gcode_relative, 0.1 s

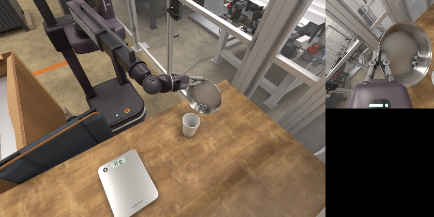R 816 253 1075, 31 94 -12, 74 -32 -59, 3. Camera 1154 -122 1559, -50 30 -81, 52 85 -1

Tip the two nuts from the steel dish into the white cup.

G91 G1 X0.0 Y-0.5 Z0.0 A0.0 B0.0 C0.0 S0.0
